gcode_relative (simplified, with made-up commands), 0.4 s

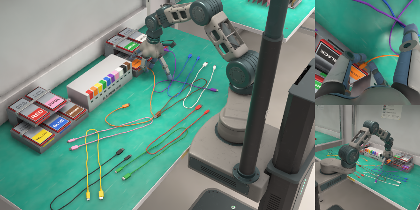R 613 -212 45, 16 0 -99, -1 100 0, 15, tips 0 -17 157, 118 0 143, 0 17 157, -99 0 156. Base. Camera -368 1107 1201, 44 -63 -64, -82 -58 0

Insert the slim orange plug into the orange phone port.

G91 G1 X-33.1 Y-0.2 Z13.4 A0.0 B0.0 C0.0 S26.0
M100 (thumb) 0.0 -4.8 0.0
M100 (index) 1.8 0.0 -1.6
M100 (middle) 0.0 3.4 -0.2
M100 (ring) -11.8 0.0 -12.2
